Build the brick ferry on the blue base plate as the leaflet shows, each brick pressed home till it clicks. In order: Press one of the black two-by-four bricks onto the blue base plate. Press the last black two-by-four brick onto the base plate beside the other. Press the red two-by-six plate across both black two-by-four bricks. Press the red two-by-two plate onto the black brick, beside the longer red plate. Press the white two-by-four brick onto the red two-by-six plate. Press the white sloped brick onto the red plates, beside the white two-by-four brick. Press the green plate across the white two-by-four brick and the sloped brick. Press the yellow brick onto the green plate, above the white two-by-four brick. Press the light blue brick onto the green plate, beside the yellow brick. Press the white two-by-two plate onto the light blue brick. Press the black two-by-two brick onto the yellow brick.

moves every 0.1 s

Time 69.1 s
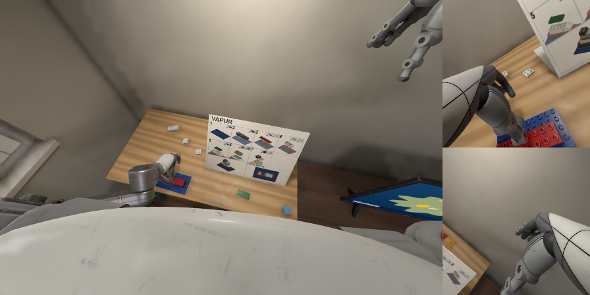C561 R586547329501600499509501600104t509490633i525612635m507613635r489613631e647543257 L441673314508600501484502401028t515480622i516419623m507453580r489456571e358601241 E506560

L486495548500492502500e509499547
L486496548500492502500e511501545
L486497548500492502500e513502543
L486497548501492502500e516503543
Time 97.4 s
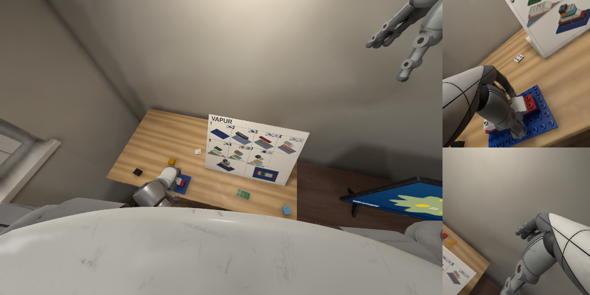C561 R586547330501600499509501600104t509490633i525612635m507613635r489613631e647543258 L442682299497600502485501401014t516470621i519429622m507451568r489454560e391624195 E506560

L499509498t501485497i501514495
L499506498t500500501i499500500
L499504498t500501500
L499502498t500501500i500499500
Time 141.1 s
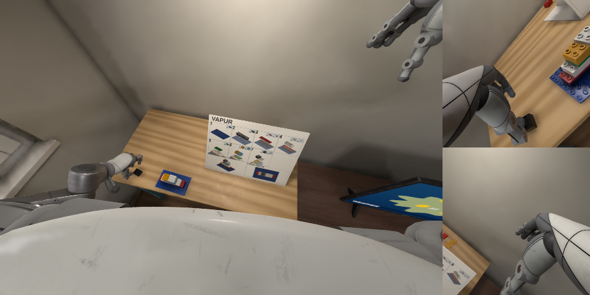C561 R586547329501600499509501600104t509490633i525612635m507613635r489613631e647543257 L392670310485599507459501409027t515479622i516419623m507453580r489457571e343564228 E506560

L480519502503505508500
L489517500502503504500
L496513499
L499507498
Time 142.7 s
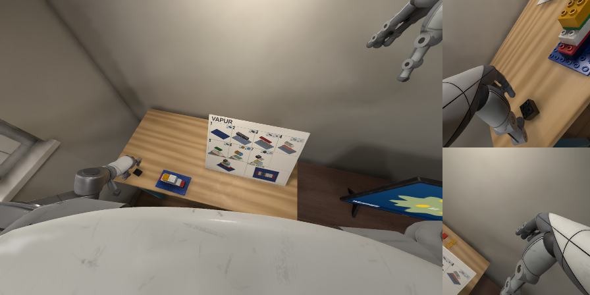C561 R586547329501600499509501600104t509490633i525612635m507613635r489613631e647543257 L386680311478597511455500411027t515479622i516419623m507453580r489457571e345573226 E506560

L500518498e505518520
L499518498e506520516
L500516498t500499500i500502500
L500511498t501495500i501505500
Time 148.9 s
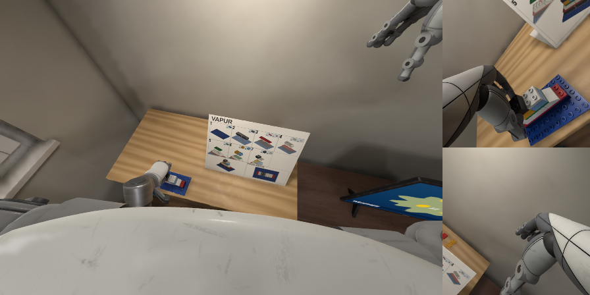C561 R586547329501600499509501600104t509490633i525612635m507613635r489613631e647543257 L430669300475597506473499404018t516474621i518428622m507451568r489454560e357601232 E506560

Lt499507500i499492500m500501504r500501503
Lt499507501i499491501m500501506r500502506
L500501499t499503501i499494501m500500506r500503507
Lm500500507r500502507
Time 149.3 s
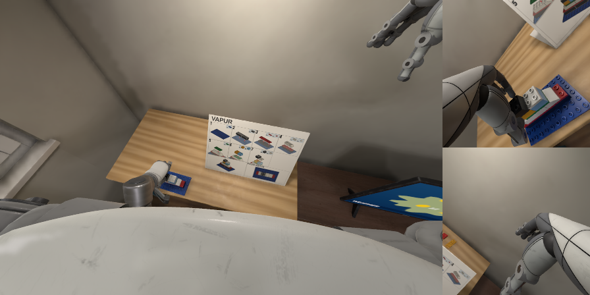C561 R586547329501600499509501600104t509490633i525612635m507613635r489613631e647543257 L430669300475597506473499404029t515481622i517420623m507452573r489456566e357600232 E506560

Lm500500506r500501505
L499501497m500501505
L499500497500501499500t500498500i500501500m500501503r500500502e500499517
L499499498t501495500i501504500
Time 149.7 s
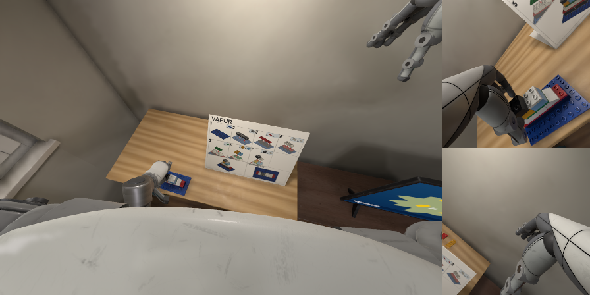C561 R586547329501600499509501600104t509490633i525612635m507613635r489613631e647543257 L430668300476597506473499404027t515479622i517419623m507453579r489457571e356600233 E506560

L498499498
Lt501496500i501504500
L499501498501501500500t501496500i500504500
Lt501496500i500504500
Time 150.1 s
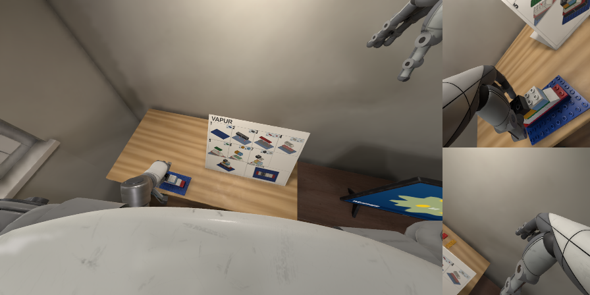C561 R586547329501600499509501600104t509490633i525612635m507613635r489613631e647543257 L430668300476597507472500404019t516474622i518424623m507453580r489457571e356598233 E506560

L499502498500500500500t501496500i500504500
Lt501496500i501504500
Lt500495499i501505499
Lt501485495i502515494m500500497r500500497
Lt502474490i504524487
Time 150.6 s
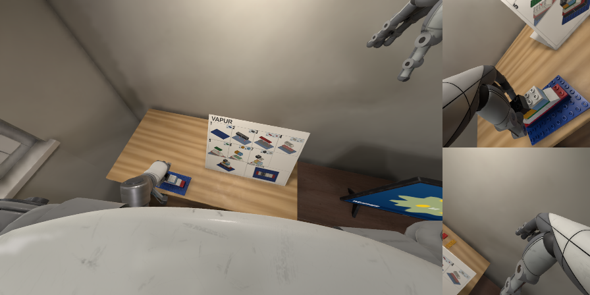C561 R586547329501600499509501600104t509490633i525612635m507613635r489613631e647543257 L430668300477597507472500404014t516471622i518428623m507453580r489457571e356598233 E506560

L499503499t502472489i505526486m500500496r500500497
Lt503471489i506527486m500500497r500500497
Lt503471489m500500497r500500497
Lt503471489m500500497r500500497
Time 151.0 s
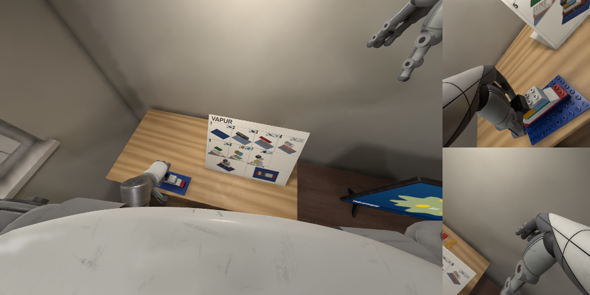C561 R586547329501600499509501600104t509490633i525612635m507613635r489613631e647543257 L430668300476597507472500404013t516470622i518429622m507453575r489457567e356598233 E506560

Lt503471489i505526487m500500497r500500497
Lt503471489m500500497r500499497
L499502498t503471488m500500497r500499497
L500500498t503472489m500500497
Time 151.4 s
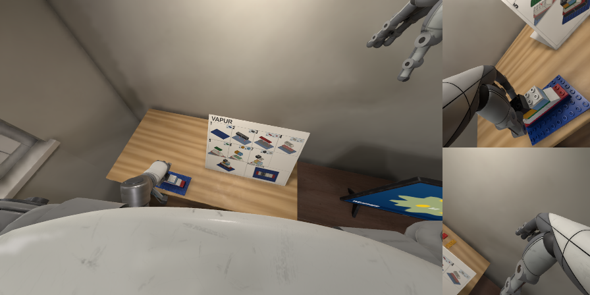C561 R586547329501600499509501600104t509490633i525612635m507613635r489613631e647543257 L430668300476597507472500404012t516469622i519428623m507453571r489456563e356598233 E506560

L500498498t503472489i504527486m500499497r500499498
L499496498t503472489
L499497498t503472489r500499499
Lt503472488m500499499r499498499
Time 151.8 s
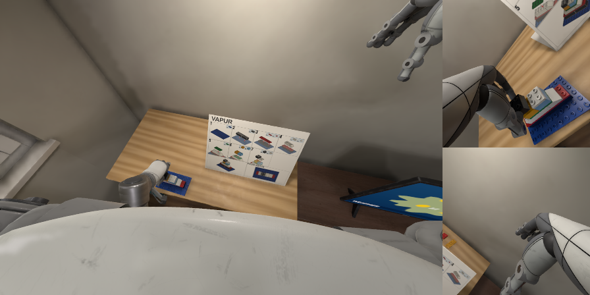C561 R586547329501600499509501600104t509490633i525612635m507613635r489613631e647543257 L430666300476597507472500404013t516470622i518428623m507452568r489455561e355598233 E506560

Lt503471488
Lt503471488
Lt503471488
Lt503471488
L500503499499499500500t503471488
L500504500498499500500t503471488
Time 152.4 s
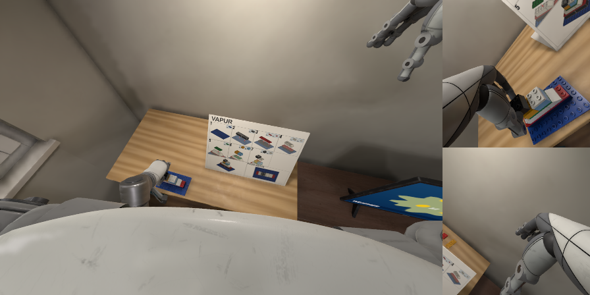C561 R586547329501600499509501600104t509490633i525612635m507613635r489613631e647543257 L430666300477597505473499404014t516470622i518428623m507452568r488453560e355598233 E506560

L500505500t503471488
L500505498t503471488
L500504497t503471488
L500504498t503471488
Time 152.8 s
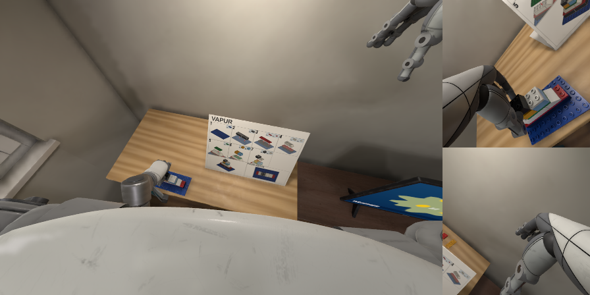C561 R586547329501600499509501600104t509490633i525612635m507613635r489613631e647543257 L431667300477597505473498404014t516470622i518428623m507452568r488453560e356599233 E506560

L500504498t503471488
L499504498t503471488
Lt503471488
Lt503472488
Lt503472488
Lt503471488
L499504498t503471488
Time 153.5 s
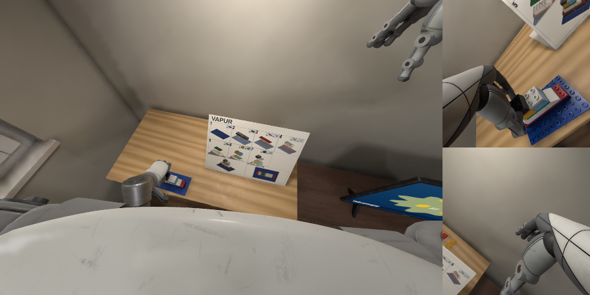C561 R586547329501600499509501600104t509490633i525612635m507613635r489613631e647543257 L431668300477597505473498404014t516470622i518428623m507452568r488453560e356599233 E506560

L499507498t503471488
L498510498t503471488
L498512498t503471488
L498512498t503471489
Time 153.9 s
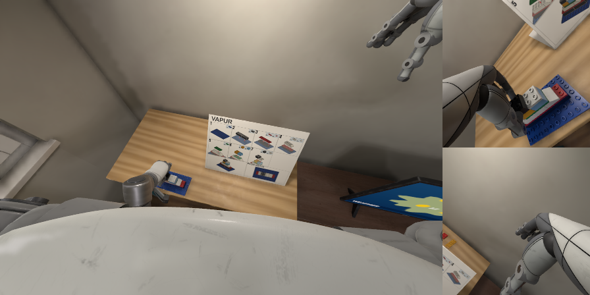C561 R586547329501600499509501600104t509490633i525612635m507613635r489613631e647543257 L430669300476597505473499404014t516470621i518428622m507452568r488453560e356600233 E506560

L498512498t503471489
L498512498t503471490
Lt503471490
L498510498t501485496i502514495
L498507498t500499500i500500501
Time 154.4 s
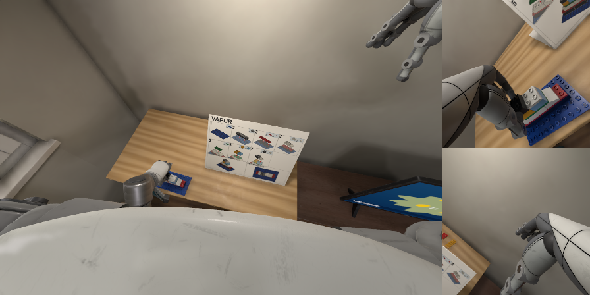C561 R586547330501600499509501600104t509490633i525612635m507613635r489613631e647543258 L430670301477597505473499404014t516471621i518429622m507452568r488453560e356600234 E506560

L498504497t500501500
L499501497i500499500
L499499497t500501500i500500499
L499499498i500499499
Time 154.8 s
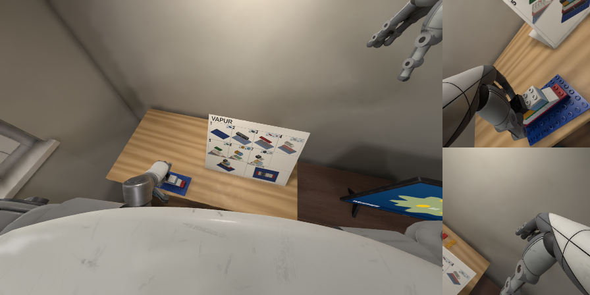C561 R586547329501600499509501600104t509490633i525612635m507613635r489613631e647543257 L431669300477597505473498404017t516473621i518427622m507452568r488453560e357600233 E506560

L500499498t499504500i499495500m500500501
Lt499508501i499491501m500501506r500502505
Li499493501m500502508r500501505
Lt499504501m500502508r500501506
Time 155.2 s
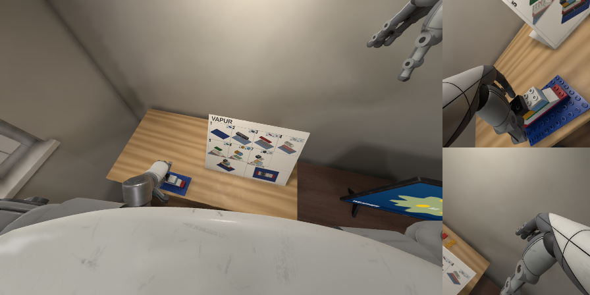C561 R586547329501600499509501600104t509490633i525612635m507613635r489613631e647543257 L431669300476597505473498404027t515479622i517419623m507453573r489455564e356600233 E506560

Lm500500506r501501506
L499499498m500499504
L499494498m500499503r501502504e501500519
L498487500t499503502i499496503r500501502e499496522
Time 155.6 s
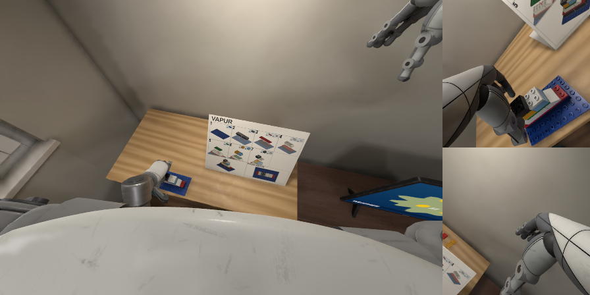C561 R586547329501600499509501600104t509490633i525612635m507613635r489613631e647543257 L431668300477597505473498404028t515480622i517419623m507453579r489456569e356599233 E506560

L497480503t499507505i500493506e498494523
L493476512t497510508i500494508e496489528
L487478525t497512509i500493509e494483534
L482483535t497512506i500490506e494479537
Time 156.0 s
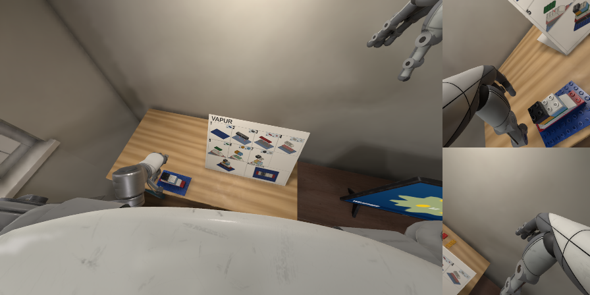C561 R586547329501600499509501600104t509490633i525612635m507613635r489613631e647543257 L428657306476597505473498404043t512490631i516411632m507453580r489457571e352592239 E506560

L479489539i500488504e496479537
L480492536i500491501e498483533
L483494529t500502500e500488528
L483495515t500502500
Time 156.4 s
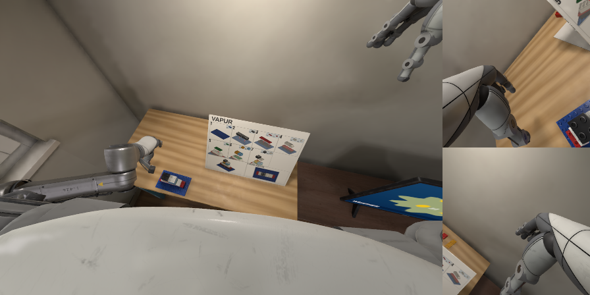C561 R586547329501600499509501600104t509490633i525612635m507613635r489613631e647543256 L420653322477597504473498404056t511498634i516398635m507453580r489457571e349582247 E506560

L482494497
L477493482
L471492473
L465491467
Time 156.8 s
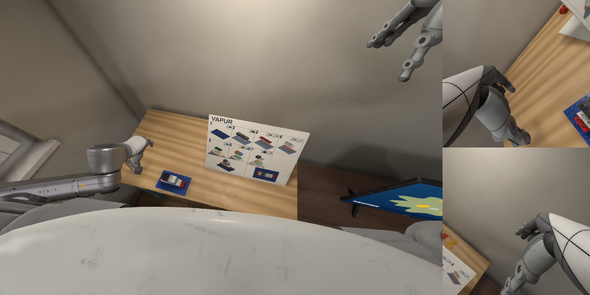C561 R586547329501600499509501600104t509490633i525612635m507613635r489613631e647543256 L410649317477597505473498404058t510499634i516398635m507453580r489457571e344568241 E506560

L461490464500499501500
L462490466e495445495
L466490470e501449503
L474492477e503462508
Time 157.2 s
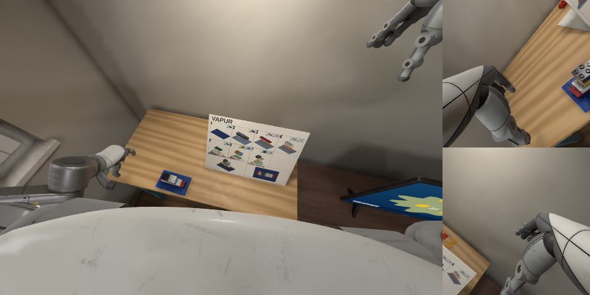C561 R586547329501600499509501600104t509490633i525612635m507613635r489613631e647543257 L396644304476597505473498404058t510500634i516398635m507453580r489457571e342540235 E506560

L481495484500499501500
L488497489
hold
hold
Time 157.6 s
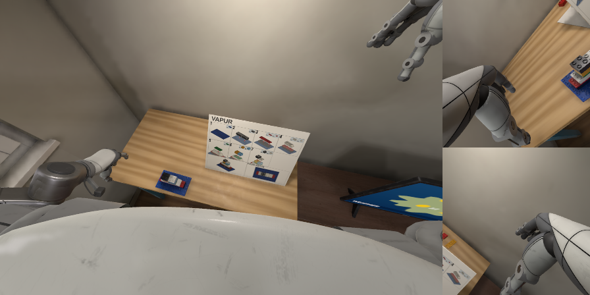C561 R586547329501600499509501600104t509490633i525612635m507613635r489613631e647543257 L392643300476597505473498404058t510500634i516398635m507453580r489457571e343530237 E506560

L495499496
hold
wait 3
L496498497
L496497497
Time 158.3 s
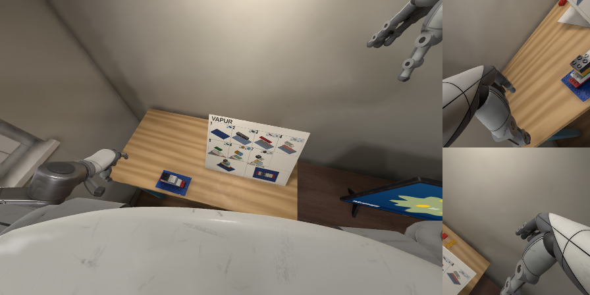C561 R586547329501600499509501600104t509490633i525612635m507613635r489613631e647543257 L392643300476597504473498404058t510500634i516398635m507453580r489457571e343530237 E506560

hold
hold
hold
hold
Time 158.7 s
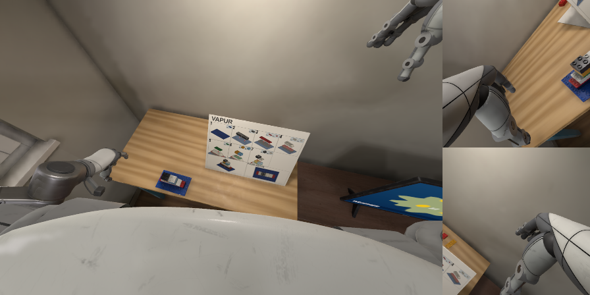C561 R586547329501600499509501600104t509490633i525612635m507613635r489613631e647543257 L392642300476597504473498404058t510500634i516398635m507453580r489457571e343530238 E506560

hold
hold
hold
hold
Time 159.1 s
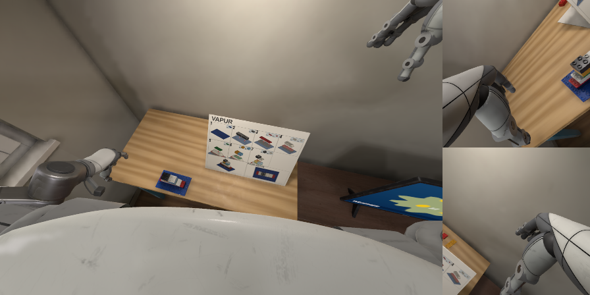C561 R586547329501600499509501600104t509490633i525612635m507613635r489613631e647543257 L392642300476597504473498404058t510500634i516398635m507453580r489457571e343530238 E506560

done
